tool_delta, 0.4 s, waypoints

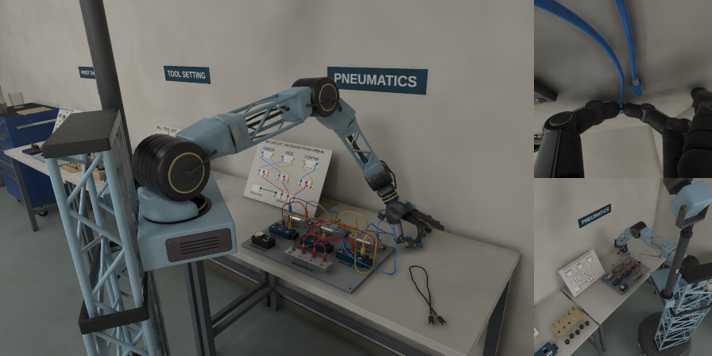R 502 783 1258, 45 80 -40, 78 -13 61, 5, tips 0 -17 159, 30 114 165, 0 11 160, -30 112 167. Camera 795, -2 37 93, 100 6 0

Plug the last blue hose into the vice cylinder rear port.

R477505471500500500495t500508496i500487508m500489494r500487508
